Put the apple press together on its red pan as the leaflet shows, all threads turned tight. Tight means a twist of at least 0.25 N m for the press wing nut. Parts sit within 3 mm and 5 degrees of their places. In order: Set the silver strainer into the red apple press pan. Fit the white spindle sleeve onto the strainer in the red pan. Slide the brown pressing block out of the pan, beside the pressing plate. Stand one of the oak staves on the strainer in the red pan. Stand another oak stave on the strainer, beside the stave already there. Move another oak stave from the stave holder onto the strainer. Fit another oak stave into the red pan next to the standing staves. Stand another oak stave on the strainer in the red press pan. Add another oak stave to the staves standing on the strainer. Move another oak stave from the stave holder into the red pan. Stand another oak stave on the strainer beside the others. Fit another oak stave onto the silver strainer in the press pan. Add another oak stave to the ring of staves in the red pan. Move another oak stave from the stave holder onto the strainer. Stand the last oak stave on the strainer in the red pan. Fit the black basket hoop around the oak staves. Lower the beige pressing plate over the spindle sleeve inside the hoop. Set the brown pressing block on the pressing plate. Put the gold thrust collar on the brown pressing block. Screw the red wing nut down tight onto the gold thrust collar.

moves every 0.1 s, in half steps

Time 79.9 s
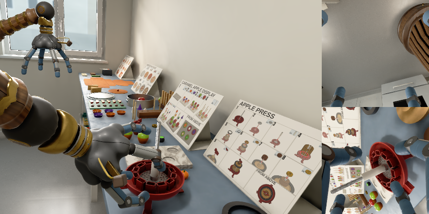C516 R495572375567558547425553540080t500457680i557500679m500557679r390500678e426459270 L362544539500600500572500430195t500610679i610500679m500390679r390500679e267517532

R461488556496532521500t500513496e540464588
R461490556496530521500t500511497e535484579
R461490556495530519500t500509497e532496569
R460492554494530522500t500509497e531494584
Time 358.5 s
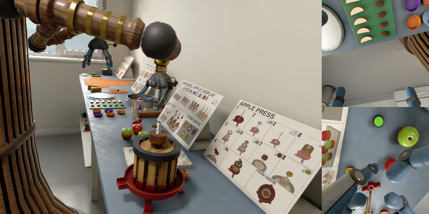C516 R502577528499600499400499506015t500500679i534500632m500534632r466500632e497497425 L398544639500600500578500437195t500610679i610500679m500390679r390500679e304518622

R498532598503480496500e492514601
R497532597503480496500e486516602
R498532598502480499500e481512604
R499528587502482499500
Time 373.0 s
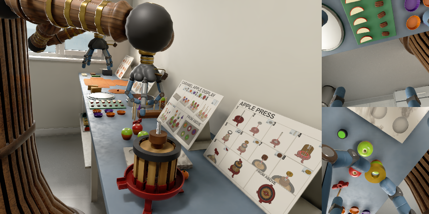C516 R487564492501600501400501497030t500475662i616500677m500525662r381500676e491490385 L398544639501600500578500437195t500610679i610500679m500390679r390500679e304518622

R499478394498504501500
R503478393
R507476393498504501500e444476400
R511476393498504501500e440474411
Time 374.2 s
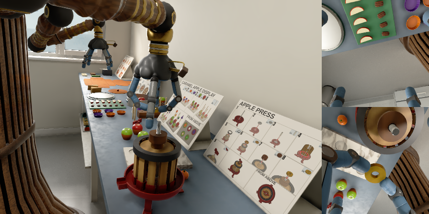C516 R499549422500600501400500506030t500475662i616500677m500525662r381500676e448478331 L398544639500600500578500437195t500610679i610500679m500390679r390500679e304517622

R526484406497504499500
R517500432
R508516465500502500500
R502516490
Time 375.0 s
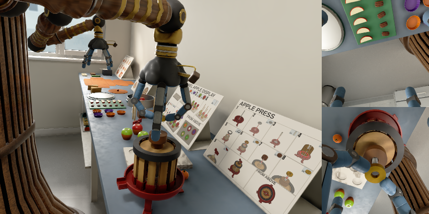C516 R504551407500600500400500508030t500475662i616500677m500525662r381500676e438479326 L398544639500600500578500437195t500610679i610500679m500390679r390500679e304517622

R497504499
R498512501
R498516501
R497514499
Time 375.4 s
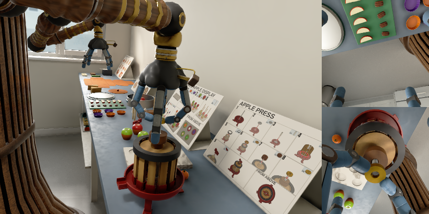C516 R504553407500600500400500508030t500475662i616500677m500525662r381500676e439480326 L398544638500600500578500437195t500610679i610500679m500390679r390500679e304517622

R497508499
hold
hold
R497504499
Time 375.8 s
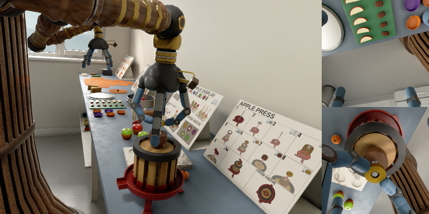C516 R504554407500600500400500508030t500475662i616500677m500525662r381500676e438481326 L398544638500600500578500437195t500610679i610500679m500390679r390500679e304517622

R499510498
R499516498
R498518501
R496520502
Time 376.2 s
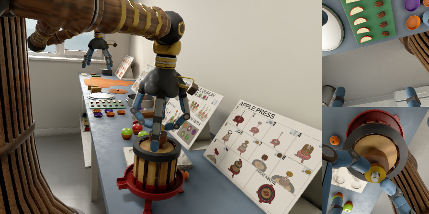C516 R504558407500600500400500508030t500475662i616500677m500525662r381500676e438483326 L398544638500600500578500437195t500610679i610500679m500390679r390500679e304517622

R497520499
R497516499
R497510499
R497504499
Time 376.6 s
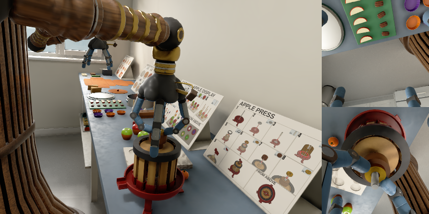C516 R504562407500600500400500508030t500475662i616500677m500525662r381500676e438486326 L398544638500600500578500437195t500610679i610500679m500390679r390500679e304517622

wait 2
Rt500502499m500496498
Rt500500501m500499500
R499498498t500499500m500501500
Rt500498500m500502500
R497498499t500497499m500502499
R497494499t500497500m500503500
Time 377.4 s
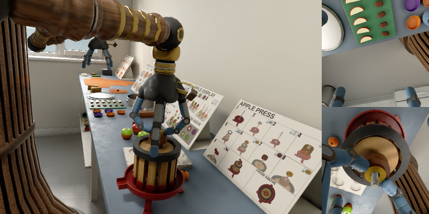C516 R504561407500600500400500508035t500472662i616500677m500527662r381500676e438486326 L398544638500600500578500437195t500610679i610500679m500390679r390500679e304517622

R497480499t500494500i512500494m500507500r489500494
R497462499t500495501i519500489m500506501r484500490
R498434501i520500488r480500487e507456501
R498416501i516500489r483500488
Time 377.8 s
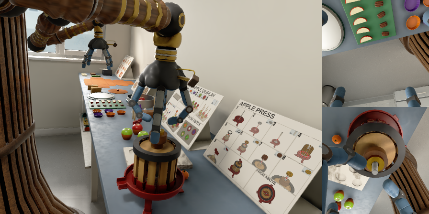C516 R504550407500600500400500508046t500467663i634500667m500533662r364500666e438480326 L398544638500600500578500437195t500610679i610500679m500390679r390500679e304517622

R497442499t500499500i512500491r488500491
R497480499i509500493r493500494
hold
hold
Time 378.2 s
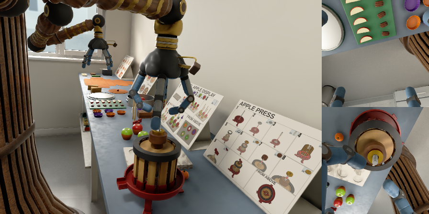C516 R504546407500600500400500508047t500466663i646500658m500533663r357500660e439476326 L398544638500600500578500437195t500610679i610500679m500390679r390500679e304517622

Rr497500497
hold
Rt500504502i495501504m500500503r501500501
Rt500519506i475502518m500504513r527501518
Rt500540506i431504532m499498521r567503531
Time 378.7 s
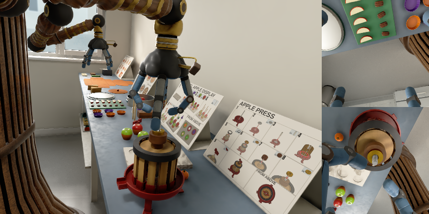C516 R504546407500600500400500508043t500471666i639500663m500534667r361500664e439476326 L398544638500600500578500437195t500610679i610500679m500390679r390500679e304517622

Rt500554496i404504528m499497521r595503527
Rt500545490i411504515m499495514r587503513
Rt500526489
Rm500499502
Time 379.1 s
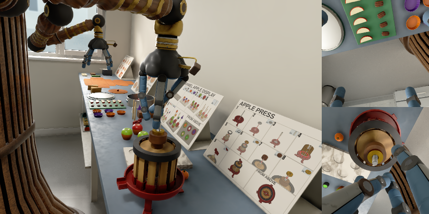C516 R504546407500600500400500508000t500526662i542505691m499535690r459503691e439476326 L398544638500600500578500437195t500610679i610500679m500390679r390500679e304517622

Rt500501499i490500498r510500498
Rt500495504i488498490m500490490r515499489
Rt500484511i493496470m501491469r507497471
Rt500477515i498495451m501495450r502497452
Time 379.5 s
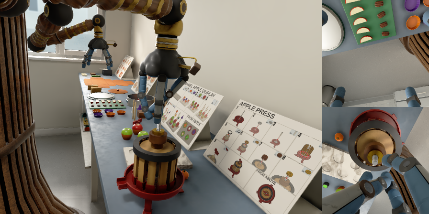C516 R504546407500600500400500508000t500523664i522504680m499528682r479502679e439476326 L398544638500600500578500437195t500610679i610500679m500390679r390500679e304517622

Rt500481513i510496453m501505450r488498454
Rt500483511i513498471m501500466r486499472
Rt500492504m500506490
Rt500495502i505500497m500504496r495500497
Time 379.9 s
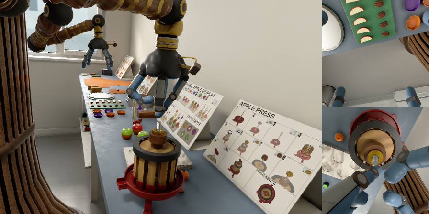C516 R504546407500600500400500508009t500504677i532500633m500532636r468500634e439476326 L398544638500600500578500437195t500610679i610500679m500390679r390500679e304517622

Rr498500498
R498488501
R498468505
R493464528
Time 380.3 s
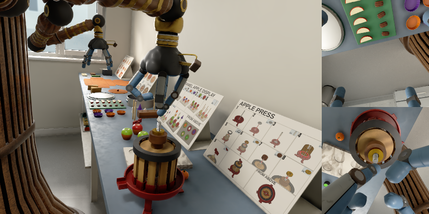C516 R504543408500600500400500508015t500500679i534500632m500534632r466500632e439475326 L398544638500600500578500437195t500610679i610500679m500390679r390500679e304517622

R486476564502500504500e545486525
R483498590503500505500e564494536
R482516597503500505500
R483526594505502506500
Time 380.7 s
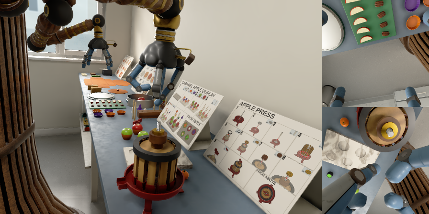C516 R501541422498600501400497508015t500500679i534500632m500534632r466500632e451474333 L398544638500600500578500437195t500610679i610500679m500390679r390500679e304517622

R482530593505502506500e566526551
R482530593504500505500e563522554 Le498498501
R480528593504500505500e563524559
R480528593506500504500e558530561
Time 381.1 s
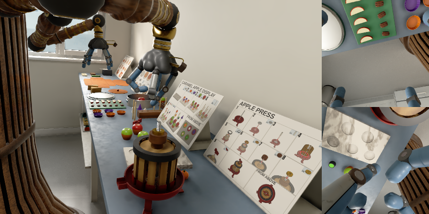C516 R497548446493600504401492509015t500500679i534500632m500534632r466500632e466478345 L398544639500600500578500437195t500610679i610500679m500390679r390500679e304517622

R480534593506500504500e555536565
R482528593504500505500e555530569
R484530592504500505500e552528568
R482530593506502504500e547530571
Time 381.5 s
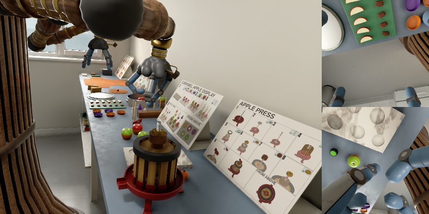C516 R494554465489599506401489509015t500500679i534500632m500534632r466500632e478485361 L398544639500600500578500437195t500610679i610500679m500390679r390500679e304517622

R482528593506502504500e542530571
R482528593504500505500
R481530591504500505500
R481530591506500504500
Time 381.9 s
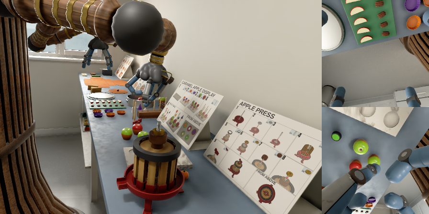C516 R490561486485598509402484509015t500500679i534500632m500534632r466500632e488492378 L398544639500600500578500437195t500610679i610500679m500390679r390500679e304517622

R483530590506500504500e526530578
R482530593506502504500e524522579
R482528593506502504500
R482528593506500504500
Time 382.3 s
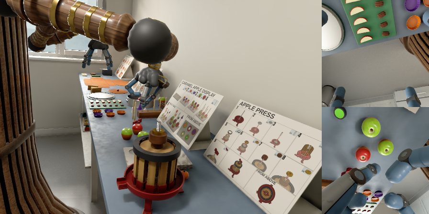C516 R486569510481597512402480509015t500500679i534500632m500534632r466500632e493498397 L398544639500600500578500437195t500610679i610500679m500390679r390500679e304517622

R484528592504500505500
R484528592504502505500e509526584
R484528592506502504500e505522582
R482530593506500504500e500524584
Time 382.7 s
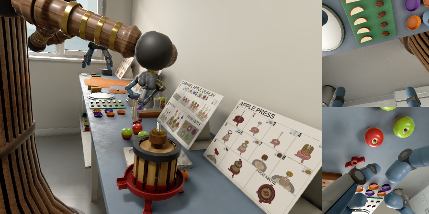C516 R482576531477596515404475509015t500500679i534500632m500534632r466500632e495504416 L398544639500600500578500437195t500610679i610500679m500390679r390500679e304517622

R484528592506500504500e495524584
R484528592505502502500e493522583
R484530592505502502500e489522585
R486524582505502502500e487518575
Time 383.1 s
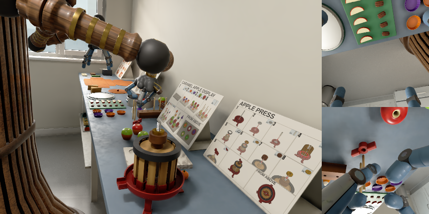C516 R478583552473595517405472509015t500500679i534500632m500534632r466500632e494509435 L398544639500600500578500437195t500610679i610500679m500390679r390500679e304517622

R487518561505502502500e488514554
R493510537
hold
R500496500
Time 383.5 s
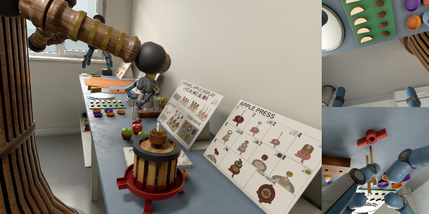C516 R477586561472594519405470509015t500500679i534500632m500534632r466500632e492510444 L398544639500600500578500437195t500610679i610500679m500390679r390500679e304517622

R498498496
hold
R499508498
R499524498
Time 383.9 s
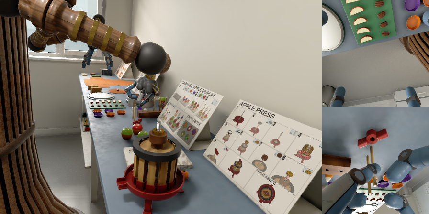C516 R477586561473594519405471509015t500500679i534500632m500534632r466500632e492511444 L398544639500600500578500437195t500610679i610500679m500390679r390500679e304517622

R496546497
R496566497e486532507
R496568497e486530509
R496554497e488526508
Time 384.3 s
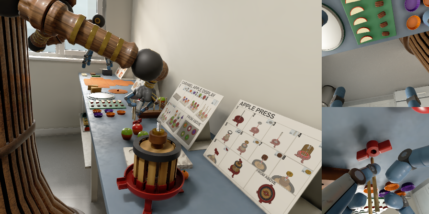C516 R476599561472594519405470509015t500500679i534500632m500534632r466500632e489517445 L398544639500600500578500437195t500610679i610500679m500390679r390500679e304517622

R499540498502500499500e490520507
R499530498
R498522496
R498514496
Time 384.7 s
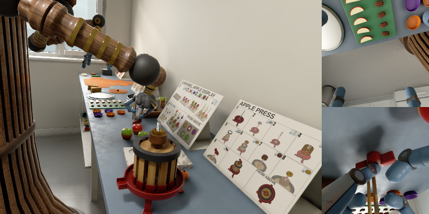C516 R476607561472594520405470508014t500501678i534500632m500534632r466500632e487521445 L398544639500600500578500437195t500610679i610500679m500390679r390500679e304517622

R499508498
hold
Rt500496502
R495504498t500495503
hold
R498504496t500494504
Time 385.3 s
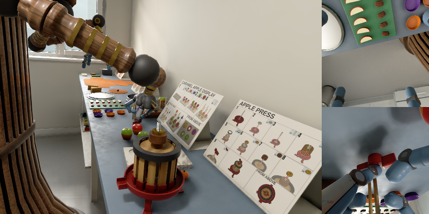C516 R477607561473594520405471508011t500503677i534500632m500534632r466500632e487521445 L398544639500600500578500437195t500610679i610500679m500390679r390500679e304517622

R506504495t500493504
R518504491t500492504
R530502488t500492504
R536502487t500490505
